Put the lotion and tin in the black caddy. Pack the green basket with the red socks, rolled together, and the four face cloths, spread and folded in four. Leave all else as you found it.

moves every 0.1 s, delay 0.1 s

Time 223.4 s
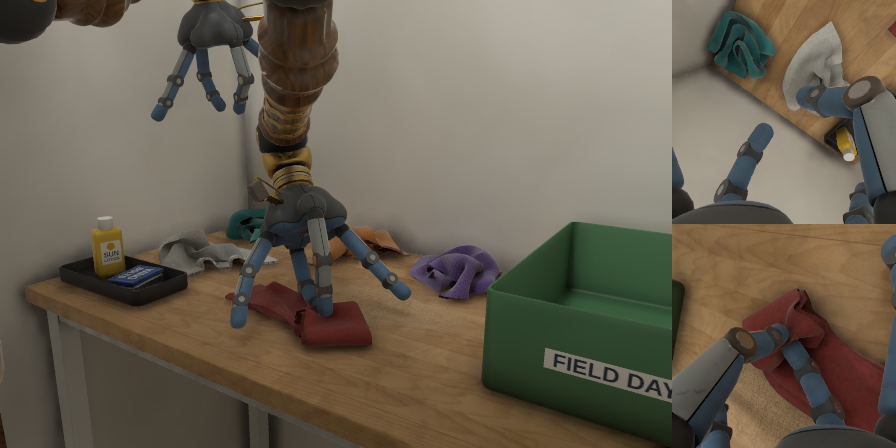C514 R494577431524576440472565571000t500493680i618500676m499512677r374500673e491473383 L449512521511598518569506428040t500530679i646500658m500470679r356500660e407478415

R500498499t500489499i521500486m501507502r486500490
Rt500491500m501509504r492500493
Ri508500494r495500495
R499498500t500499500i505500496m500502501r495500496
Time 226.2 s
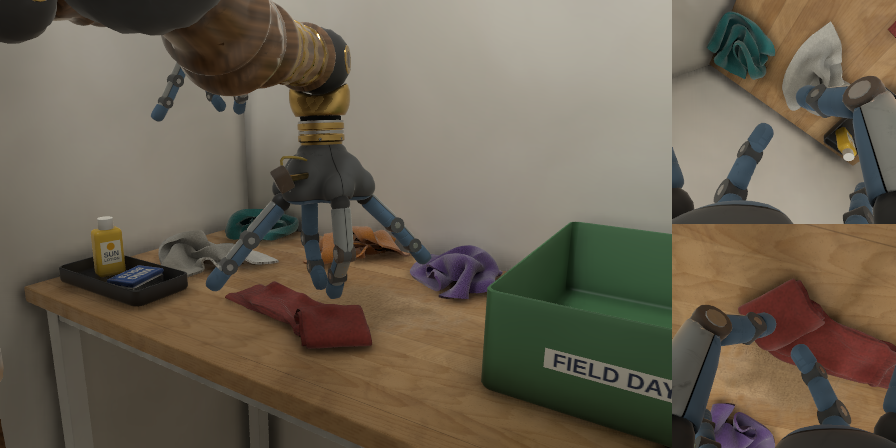C514 R496567426503600492463508593030t500475679i646500657m500525679r354500658e472483333 L449512520511598518569506428040t500530679i646500658m500470679r356500660e407478415

R504500488510500504500
R504500489509500503500
R503500490508500503500
R502500492507500502500
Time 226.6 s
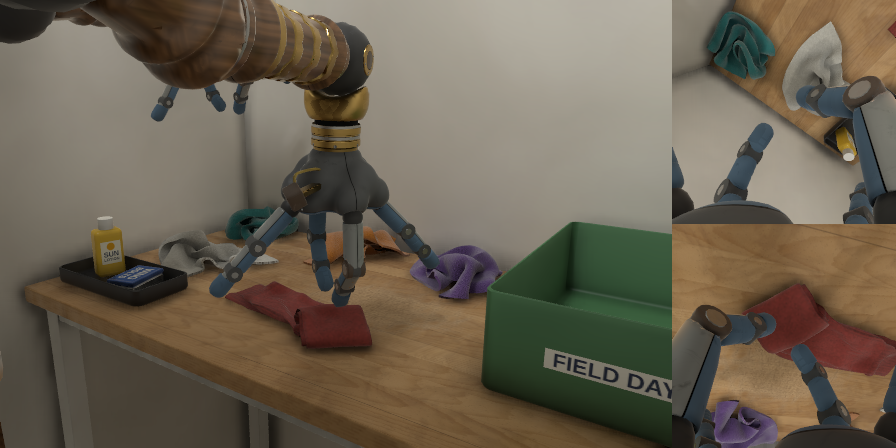C514 R498567422497600507463493592030t500475679i646500657m500525679r354500658e463481323 L449512520511598518569506428040t500530679i646500658m500470679r356500660e407478415

R502500494505500501500
R501499496
R500499498
hold
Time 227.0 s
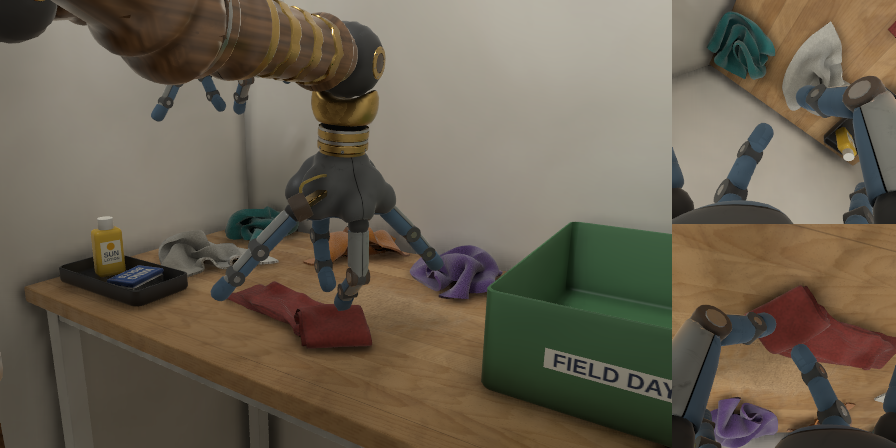C514 R499567421495599512463487592030t500475679i646500657m500525679r354500658e460479318 L449512520511598518569506428040t500530679i646500658m500470679r356500660e407478415

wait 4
R499500500
hold
R499499499
R499499499
hold
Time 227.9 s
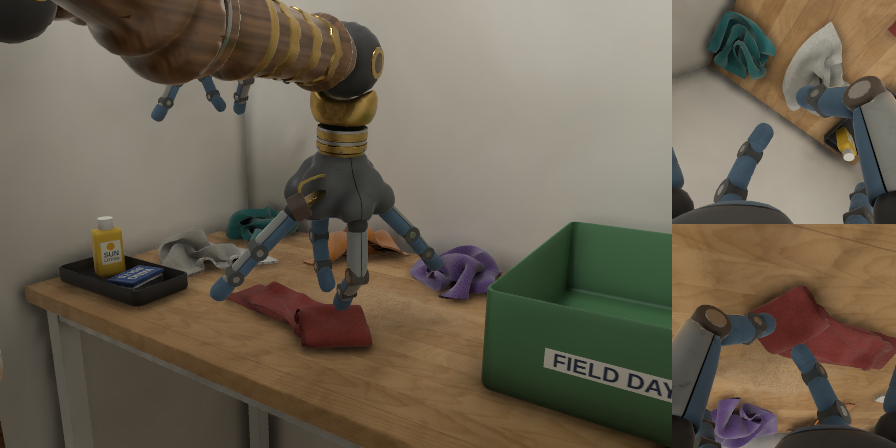C514 R498567421495599512463487592030t500475679i646500657m500525679r354500658e460479318 L449512520511598518569506428040t500530679i646500658m500470679r356500660e407478415

R500500499501501500500t500499500m500501500
R500502499501502500500
R499503498501503500500
R499504498502504501500m500501500
R500506498502506501500
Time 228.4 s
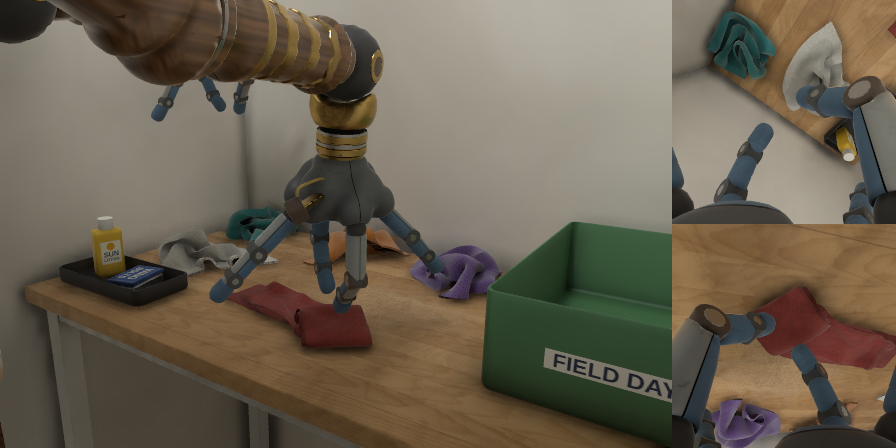C514 R498568420495599513466486593031t500474679i646500657m500525679r354500658e459479318 L449512520511598518569506428040t500530679i646500658m500470679r356500660e407478415

R500507497502507500500
R500507497503506500500e500499494
R499507497503506501500e503500493
R499508497503507501500e501499495
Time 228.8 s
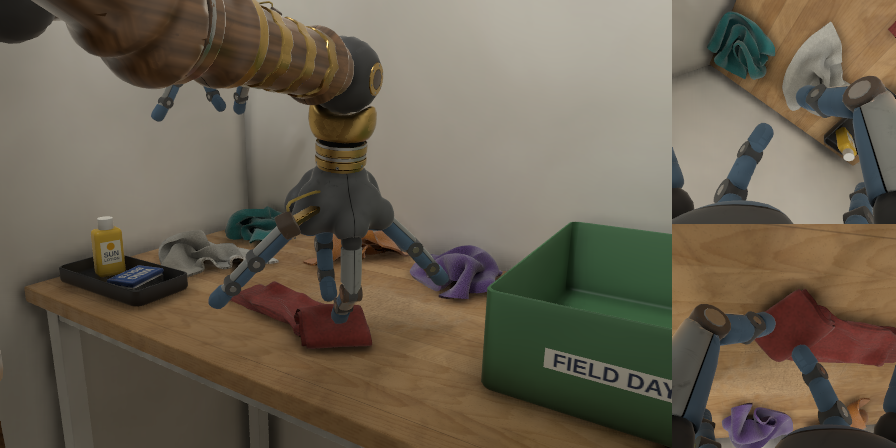C514 R499570420496599517474483595032t500474679i646500657m500526679r354500658e458478316 L449512520511598518569506428040t500530679i646500658m500470679r356500660e407478415

R500508497502507500500
R500508497502506500500
R500510498502504500500
R500511499501502500500
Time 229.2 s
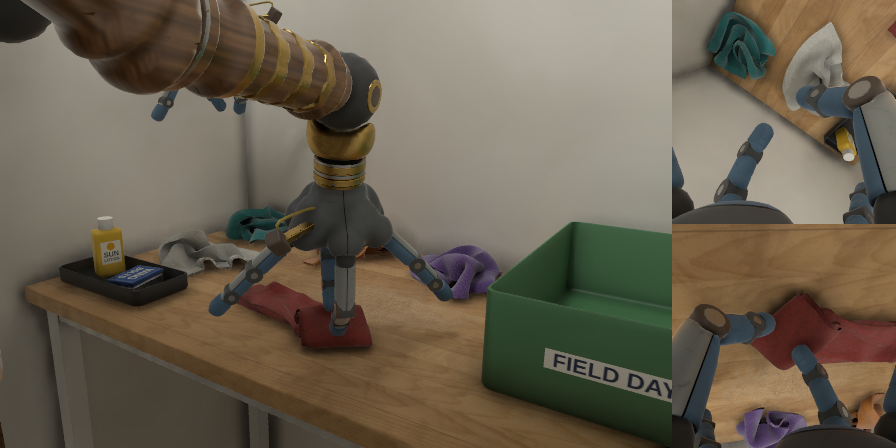C514 R499575419497598521485479597032t500474679i646500657m500526679r354500658e457478314 L449512520511598518569506428040t500530679i646500658m500470679r356500660e407478415

R500511499501501500500
R500510499
R499508499
R499505499
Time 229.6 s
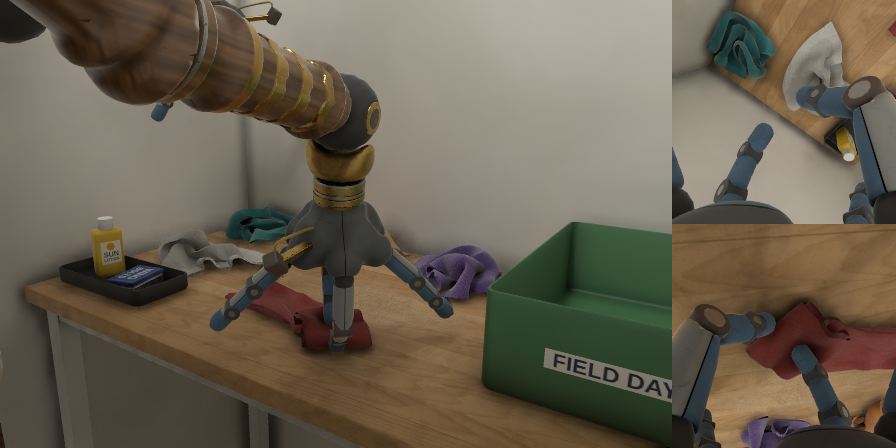C514 R499580419497597522487478597032t500474679i646500657m500526679r354500658e457478315 L449512520511598518569506428040t500530679i646500658m500470679r356500660e407478415

hold
R500500499
hold
hold
R499500501t500505500m500495500
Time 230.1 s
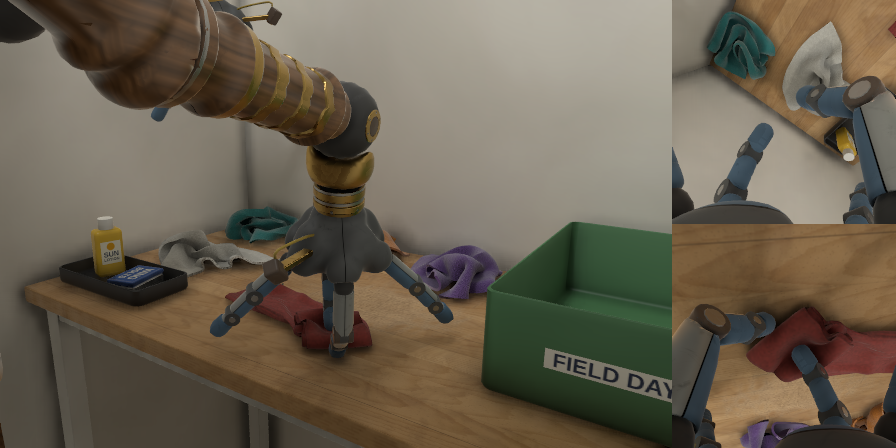C514 R499581419497597522487477597032t500474679i646500657m500526679r354500658e457478315 L449512520511598518569506428040t500530679i646500658m500470679r356500660e407478415

R499500502
R499500502t500505500m500495500
R499501502t500505500m500495500
R499501502t500505500m500495500
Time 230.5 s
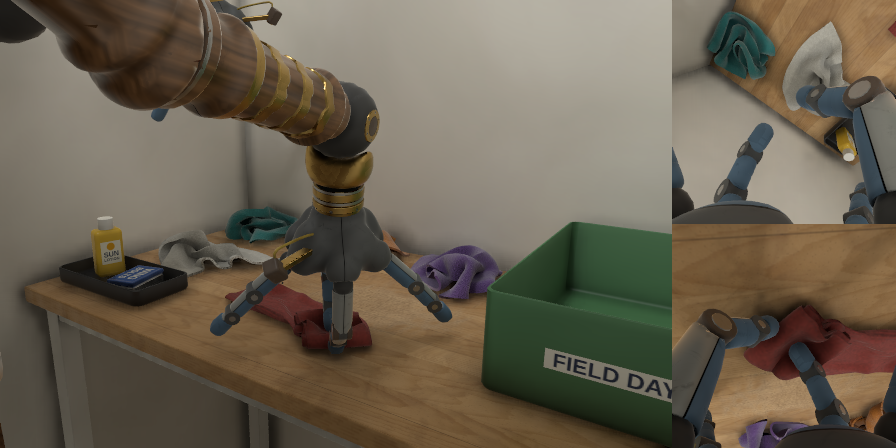C514 R498581420497597522487477597021t500480679i646500657m500521679r354500658e458478315 L449512520511598518569506428040t500530679i646500658m500470679r356500660e407478415

R499501502t500505500m500495500
R499501502t500506500m500495500
R499501502t500506500m500495500
R499501502t500506499m500495500
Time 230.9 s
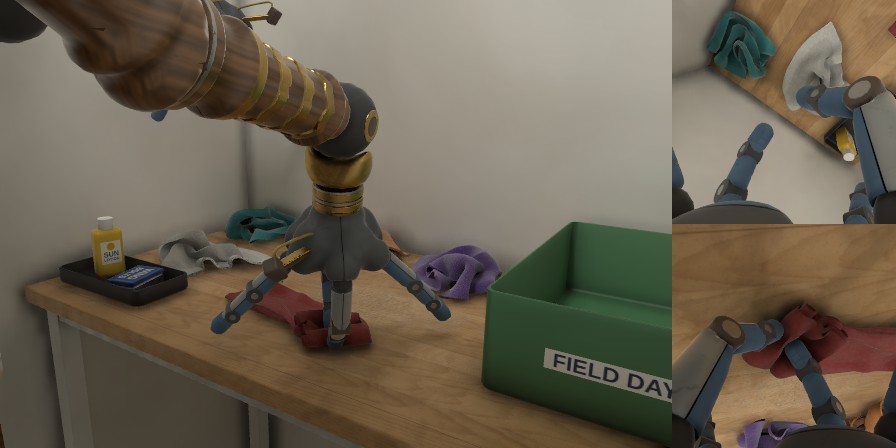C514 R498582422497597523487477597009t500487679i646500657m500515679r354500658e459479316 L449512520511598518569506428040t500530679i646500658m500470679r356500660e407478415

R499502502t500506499m500495500
Rt500506499m500497500
Rt500503498m500498499
Rt500512493i497500503m500485492r503500503
Rt500520487i493500506m500473482r508500506
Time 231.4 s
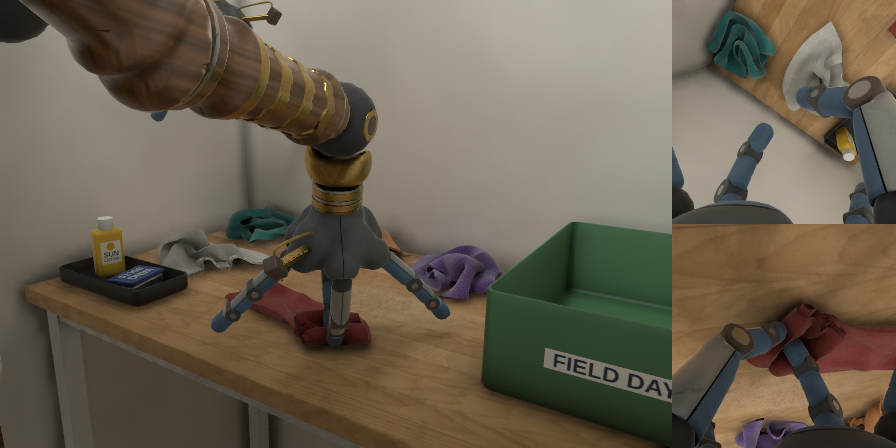C514 R498581422497597523487477596003t500490681i646500657m500512680r354500658e459479317 L449512520511598518569506428040t500530679i646500658m500470679r356500660e407478415

Rt500526483i492500506m500466475
Ri492500506r508500506
Ri492500506r508500506
Ri492500505r508500505
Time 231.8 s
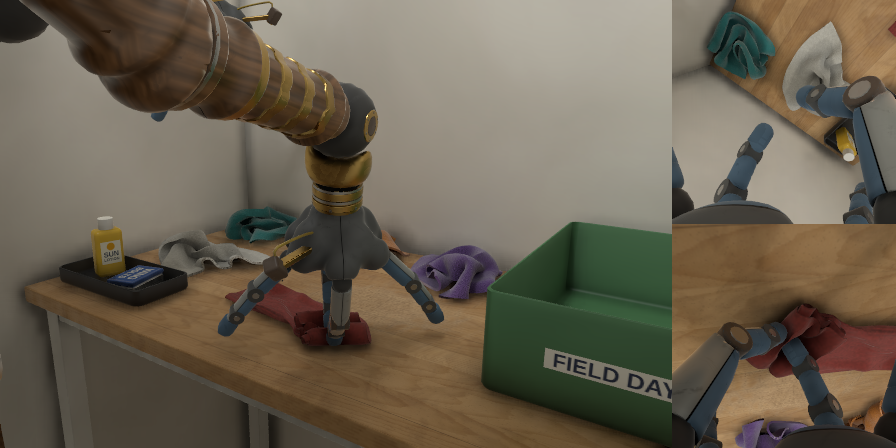C514 R498582422497597523487477596001t500490680i639500663m500511679r362500664e459479317 L449512520511598518569506428040t500530679i646500658m500470679r356500660e407478415

Ri492500505r508500505
Ri492500505r508500505
Ri492500505r508500505
Ri491500505r509500505
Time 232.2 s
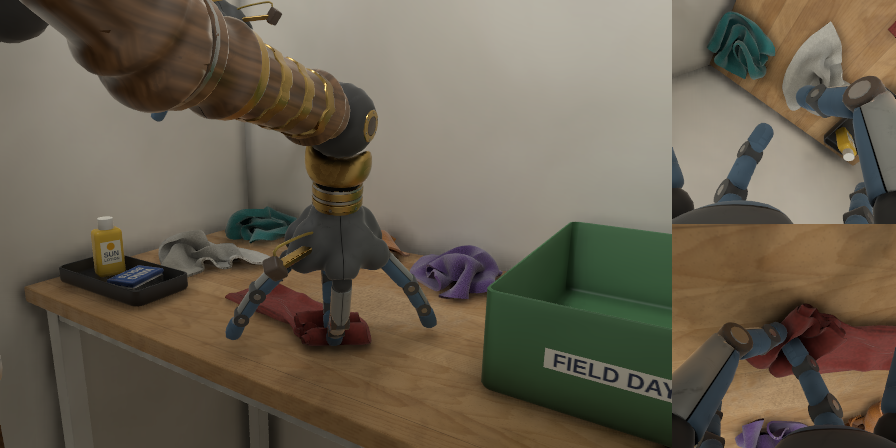C514 R498582422497597523487477596001t500490680i628500670m500511679r373500671e459479317 L449512520511598518569506428040t500530679i646500658m500470679r356500660e407478415

Ri492500504r508500504
Ri494500503r506500503
R499501500499499500500i495500502r504500502
R499499501497498499500
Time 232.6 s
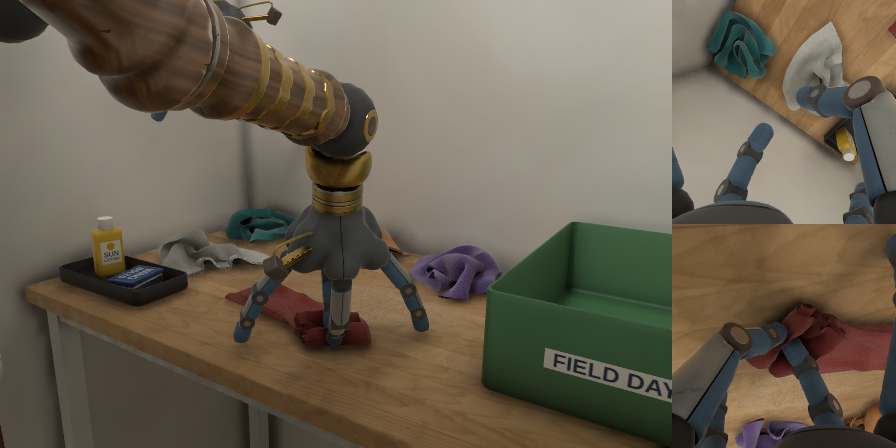C514 R498582422497597523487477596001t500490680i619500676m500511679r382500676e459479317 L449512520511598518569506428040t500530679i646500658m500470679r356500660e407478415

R498497501496497499500
R498496502496496499500
R498494502496496499500
R498493502495496499500
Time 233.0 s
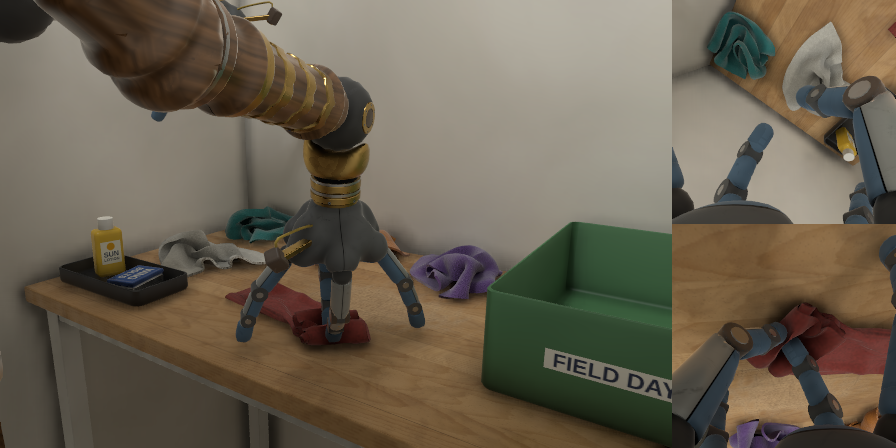C514 R498580423498598518482482597001t500490680i615500677m500510679r384500677e461480319 L449512520511598518569506428040t500530679i646500658m500470679r356500660e407478415

R498493503495495499500
R498493503495495499500
R498493503495495499500
R498492503495495499500
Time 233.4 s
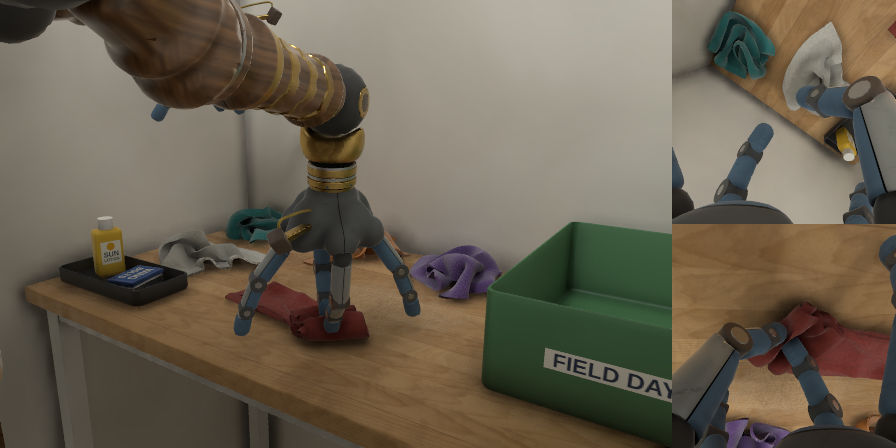C514 R497578424498599511476489596001t500490680i615500677m500510679r384500677e464481322 L449512520511598518569506428040t500530679i646500658m500470679r356500660e407478415

R498493502495495499500
R498493503495495499500
R498493504495495499500
R497494504495495498500
